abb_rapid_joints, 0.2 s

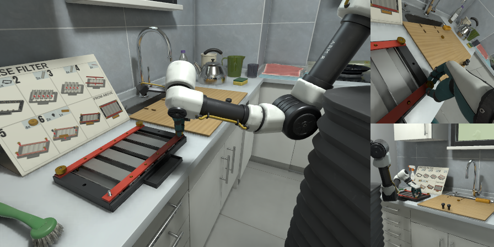R joints 19 3 90 -36 -109 86, 431 -358 47, 0 -1 -100, -16 -99 1, 17, tips 14 31 124, 24 62 125, 6 62 125, -10 42 56, -22 41 51. Torso joints 356. Base. Camera 489 249 359, -12 -90 -43, -99 14 -2
MoveAbsJ [19.2,3.3,90.5,-36.3,-109.5,86.0], vmax, fine, tool0;
g_MoveTo 16.5;
Set_thumb [14.2,30.7,124.1];
Set_index [23.7,62.4,125.1];
Set_middle [5.5,62.1,125.1];
Set_ring [-10.2,42.5,56.2];
Set_little [-21.7,41.3,51.1];
Set_torso [356.4];
Set_base [0.0,0.0,0.0];

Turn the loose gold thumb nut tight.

MoveAbsJ [18.4,3.5,91.6,-36.0,-108.4,83.9], vmax, fine, tool0;
g_MoveTo 2.3;
Set_thumb [14.2,34.7,123.1];
Set_index [23.7,60.4,124.1];
Set_middle [5.5,60.1,124.1];
Set_ring [-10.6,42.1,55.8];
Set_little [-21.2,41.3,51.0];
